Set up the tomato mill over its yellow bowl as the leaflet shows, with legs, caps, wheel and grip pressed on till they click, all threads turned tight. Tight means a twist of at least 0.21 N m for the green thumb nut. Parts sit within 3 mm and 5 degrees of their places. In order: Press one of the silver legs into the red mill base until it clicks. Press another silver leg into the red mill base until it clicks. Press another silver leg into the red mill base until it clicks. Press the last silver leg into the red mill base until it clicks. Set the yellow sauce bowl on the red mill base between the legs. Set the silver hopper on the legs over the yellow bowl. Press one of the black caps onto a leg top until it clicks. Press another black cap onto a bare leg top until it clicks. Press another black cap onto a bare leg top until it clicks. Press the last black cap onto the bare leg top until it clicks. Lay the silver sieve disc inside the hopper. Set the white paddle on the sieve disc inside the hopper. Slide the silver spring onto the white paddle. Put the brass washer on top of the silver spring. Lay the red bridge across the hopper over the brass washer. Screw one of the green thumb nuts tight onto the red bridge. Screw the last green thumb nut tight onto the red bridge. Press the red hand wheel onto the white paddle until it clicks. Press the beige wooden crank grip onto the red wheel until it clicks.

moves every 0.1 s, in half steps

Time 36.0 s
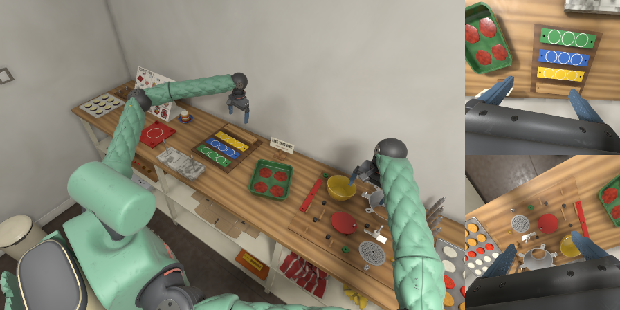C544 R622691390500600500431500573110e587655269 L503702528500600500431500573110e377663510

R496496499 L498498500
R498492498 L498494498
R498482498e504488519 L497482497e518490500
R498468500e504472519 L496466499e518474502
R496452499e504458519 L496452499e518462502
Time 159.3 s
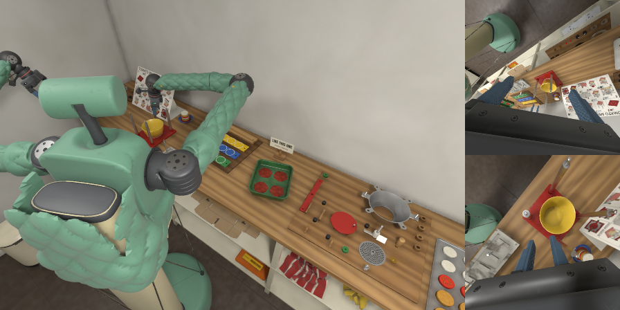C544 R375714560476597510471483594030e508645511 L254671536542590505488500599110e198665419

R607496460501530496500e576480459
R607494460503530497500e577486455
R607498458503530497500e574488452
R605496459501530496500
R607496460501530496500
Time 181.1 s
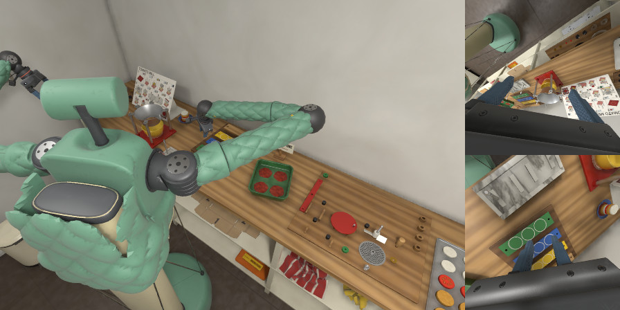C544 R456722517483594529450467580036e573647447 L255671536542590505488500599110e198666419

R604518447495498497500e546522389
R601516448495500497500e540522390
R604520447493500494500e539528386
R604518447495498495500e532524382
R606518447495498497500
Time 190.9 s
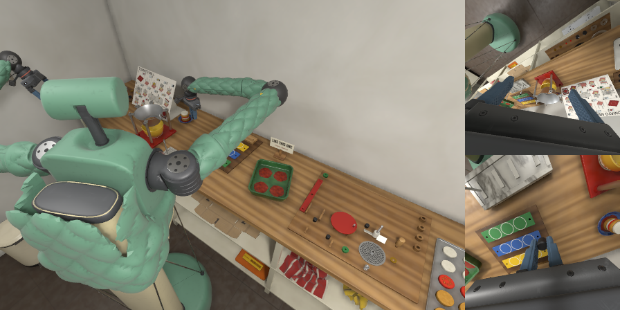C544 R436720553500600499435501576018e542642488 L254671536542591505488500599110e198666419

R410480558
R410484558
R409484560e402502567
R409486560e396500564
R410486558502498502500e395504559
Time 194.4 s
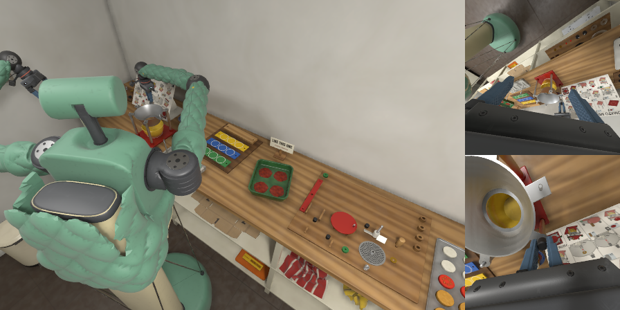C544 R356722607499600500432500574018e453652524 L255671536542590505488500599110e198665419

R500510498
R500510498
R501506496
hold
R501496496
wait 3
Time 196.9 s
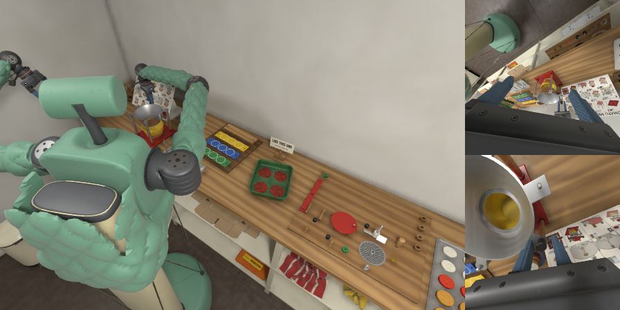C544 R356725607500600500432500574036e453654524 L254671536542590505488500599110e198666419

hold
hold
hold
hold
R503496495
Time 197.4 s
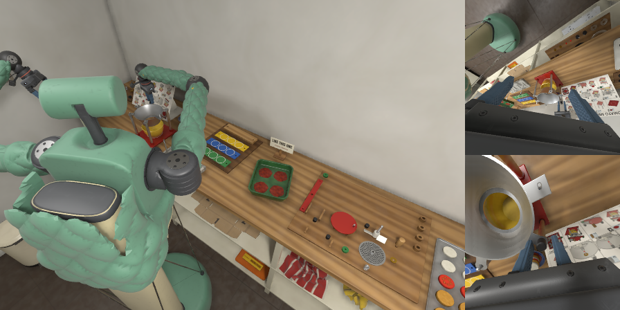C544 R356725607500600500432500574036e453654524 L254671536542590505488500599110e198665419

R506496493
R505496495
hold
hold
hold
R503482497
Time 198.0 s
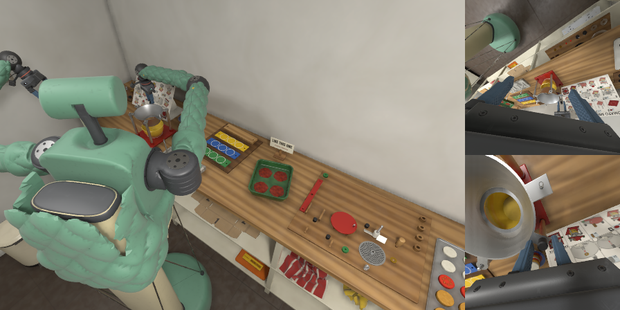C544 R356725606500600500432500574036e453654524 L254671536542590505488500599110e198666419

R503462497
R505436495
R513426488
R544444467500502500500
R576472443500504500500
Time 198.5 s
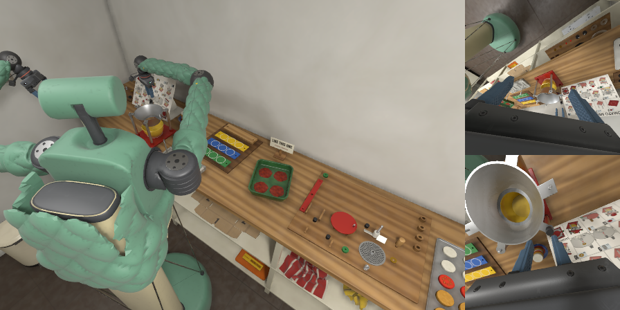C544 R362711602500600500433500574036e460646523 L254671536542590505488500599110e198666419

R593492430500506502500
R596500427500506502500
R596504427500506500500
R591504428498506500500e589492476
R589504427498506500500e590496472
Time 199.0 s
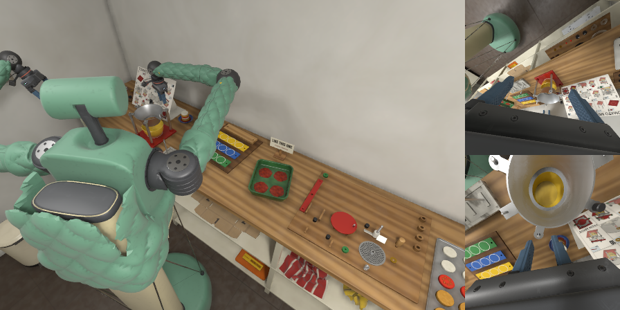C544 R384712586499600501436499577036e491642517 L255671536542590505488500599110e198666419

R592504426498506500500e591500468
R594506424498506500500
R596506427498506500500
R593504428
R594506426500504500500
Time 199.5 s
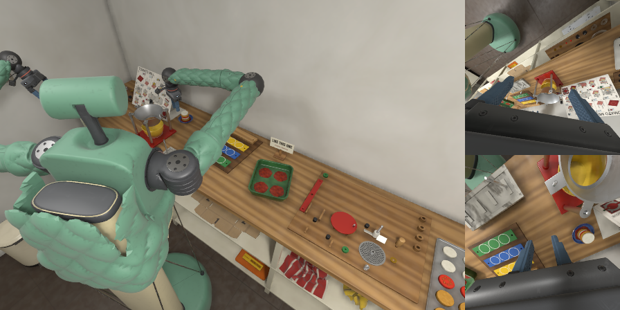C544 R408713567500600500440500580036e518641505 L255671536542590505488500599110e198665419

R592508426500506500500e580502450
R592510426498506500500e579500446
R591512428498506500500
R589516427498506500500
R591518428498506500500
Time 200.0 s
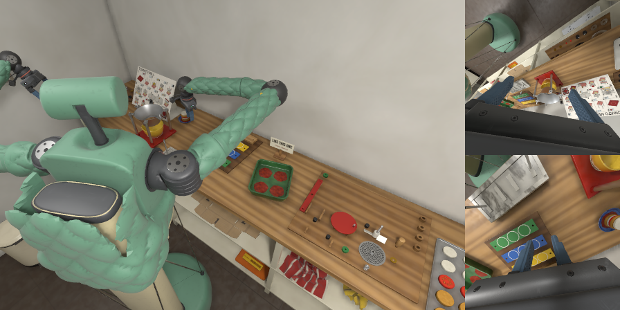C544 R434717546500600500445500584036e542642488 L254671536542590505488500599110e198666419

R591518428500506500500
R592518426500506500500e571512425
R590516425e568508421
R587514429498504500500
R587516429498506500500
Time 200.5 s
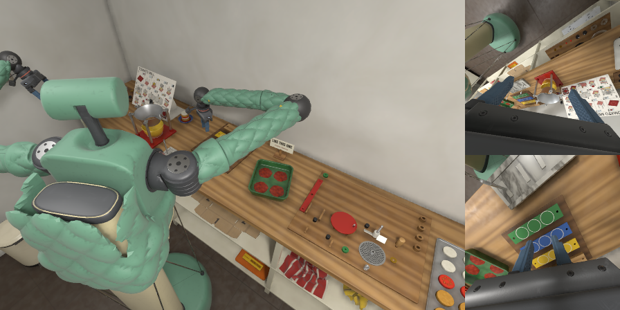C544 R457722527499600500449500586036e563645465 L254671536542590505488500599110e198666419

R587516429500506500500
R589518427500506500500e558518400
R590516425500506498500e553516397
R590516425498506498500e547518396
R590516425498506500500e542524388
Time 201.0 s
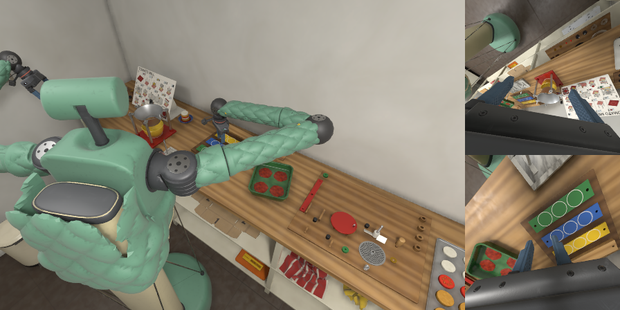C544 R481727508500600500454500589036e579650436 L255671536542590505488500599110e198666419

R587516427500506500500e540526380
R587518427500506500500e532524378
R587518427e525524376
R587518427500504500500
R587516427500506500500
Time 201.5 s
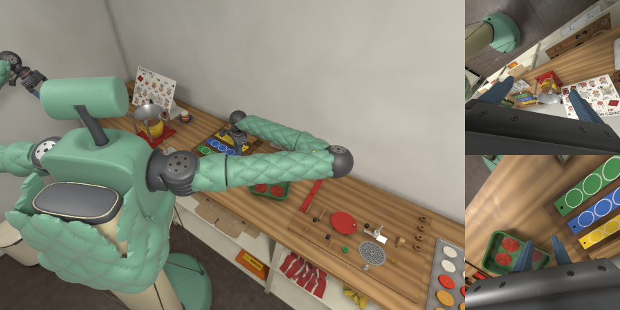C544 R504732489499600500458499591036e587658399 L255671536542590505488500599110e198665419

R587516427500506500500
R587516427498506498500
R587516427498506498500
R587518427500506500500e479528369
R588520425500506500500e473530371
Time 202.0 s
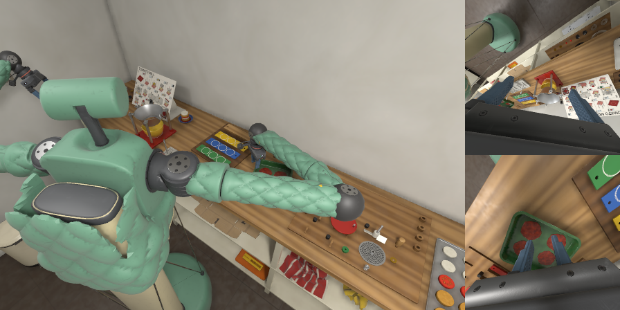C544 R527737469499600500463500593036e585665361 L255671536542590505488500599110e198665420

R588520425500506500500e466524382
R588520425e461520387
R585522426500506498500e459514395
R585526426500506498500e457510405
R583528428500506500500e456512411
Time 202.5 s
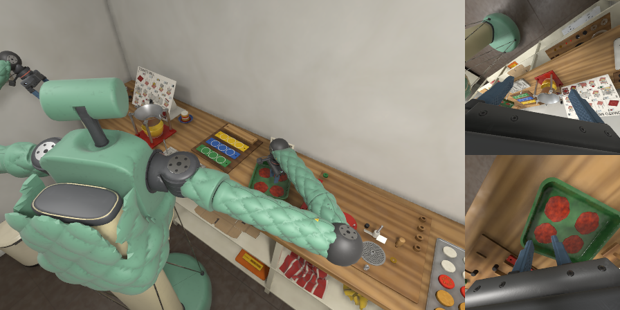C544 R550744450500600500468500595036e574671330 L255671536542590505488500599110e198665420

R583528428500506500500e455510417
R584530426e456506429
R584530424498504500500e457506433
R584528426500506500500e458506440
R585528426500508498500e459500442
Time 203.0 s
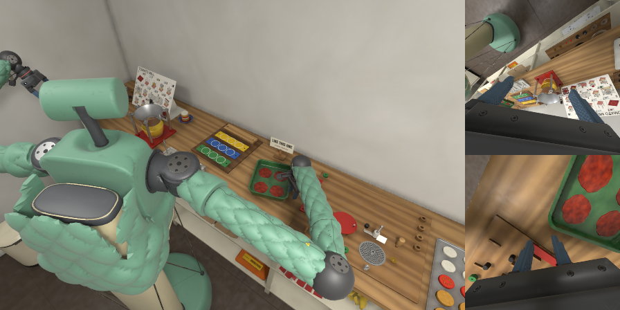C544 R572752431499600500472500596036e562673309 L255671536542590505488500599110e198665420

R584530424500506498500e463498453
R581530427500504500500e468500460
R581528429500506500500e471502465 L500498498
R571524438e477502475
R558520447500504498500e483498482
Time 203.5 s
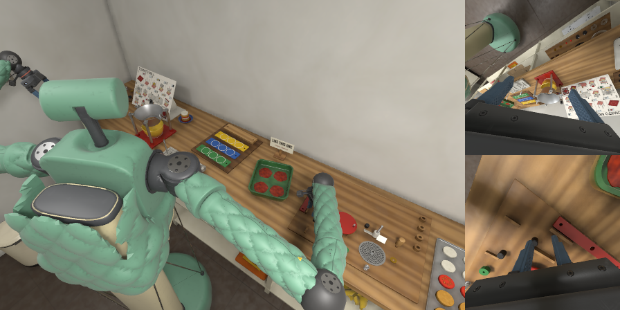C544 R590759414499600500476500597036e553673298 L255671536542590505488500599110e198665420

R541512464e490498490
R525506477e495500495
R511502488e498504500
hold
hold
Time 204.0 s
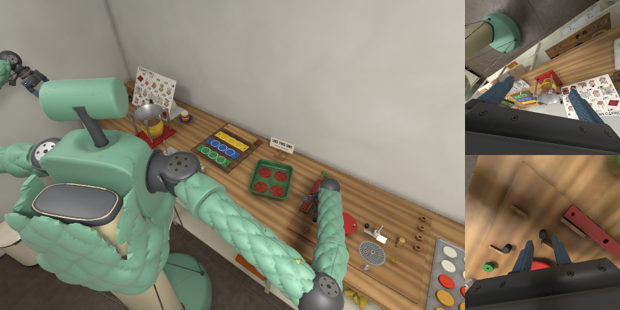C544 R596761409500600500477500597036e551673296 L255671536542590505488500599110e198665420

R500498500500502500500
hold
R500498498500500500500
R500500498
R500510500
R498524500
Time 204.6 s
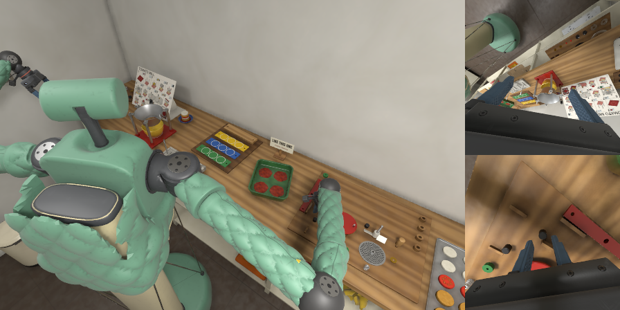C544 R597761409500600500478500598036e551673297 L255671536542590505488500599110e198665420

R498534498e507504508
R498540498e506512510
R500532498
R500520498
R500510498
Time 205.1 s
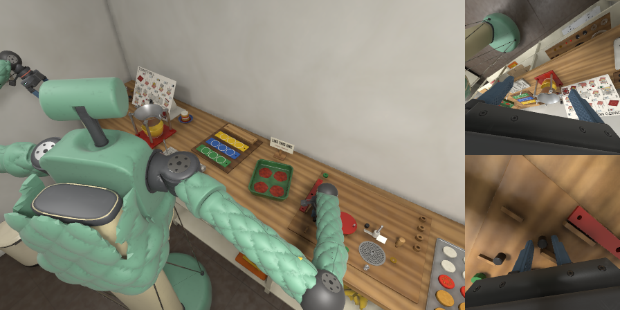C544 R596770409500600500478500598036e553674298 L255671536542591505488500599110e198665420

hold
hold
R498496498500500500464
hold
hold
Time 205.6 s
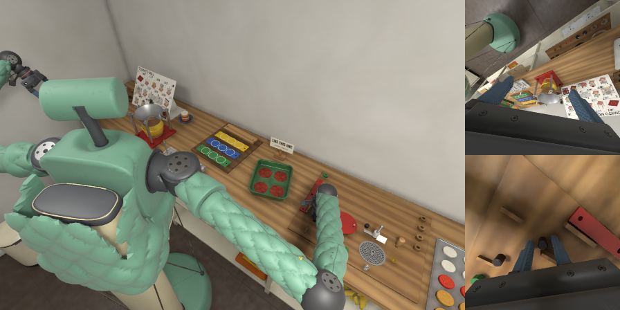C544 R596771409500600500478500598035e553674298 L255671536542590505488500599110e198665420

hold
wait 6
R498500500
hold
hold
hold
